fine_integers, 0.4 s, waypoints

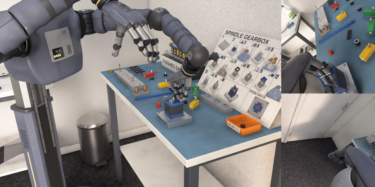R 559 -183 384, 0 0 -100, 100 0 0, 96, tips 15 -12 123, 21 106 124, 4 106 125, -13 107 122, -28 104 102. L 532 198 108, -1 0 -100, 88 -47 -1, 7, tips 16 -34 124, 25 -56 126, 6 -55 124, -10 -43 56, -22 -42 51. Base. Camera 939 -806 575, -47 80 -38, 87 49 -5
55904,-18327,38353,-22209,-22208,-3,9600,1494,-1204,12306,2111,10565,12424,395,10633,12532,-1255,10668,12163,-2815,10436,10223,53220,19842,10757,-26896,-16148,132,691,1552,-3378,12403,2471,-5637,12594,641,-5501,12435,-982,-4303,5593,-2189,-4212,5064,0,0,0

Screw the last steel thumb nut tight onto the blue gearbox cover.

55945,-18302,38343,-22210,-22209,1,9600,1492,-1200,12307,2113,10562,12425,393,10631,12533,-1256,10666,12164,-2815,10434,10224,53360,19850,10750,-26933,-16188,31,711,1505,-3297,12412,2467,-5695,12629,644,-5617,12460,-1005,-4246,5577,-2138,-4169,5093,2,-24,2
